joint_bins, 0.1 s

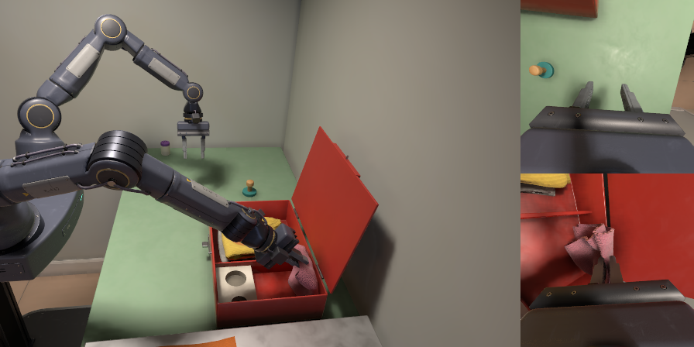R joints 7 68 0 61 -114 7 4, 790 -246 123, 78 0 -62, 62 0 78, 8. L joints 23 40 13 86 -15 54 -94, 518 276 168, 0 -28 -96, -100 0 0, 51. Torso joints 578. Base. Camera 510 -936 815, 18 84 -51, 98 -17 7

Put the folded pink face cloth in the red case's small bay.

133 127 136 132 118 133 131 10 128 128 128 128 128 128 128 118 128 128 128 128
